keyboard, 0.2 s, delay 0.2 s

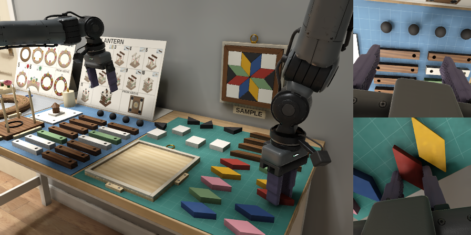R 224 397 571, 0 100 0, 83 0 56, 32. L -264 279 1076, 10 99 13, 79 0 -62, 94. Base. Camera 1219, 0 35 94, 100 1 0

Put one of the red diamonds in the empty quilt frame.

R> a2 r14 w1 x10
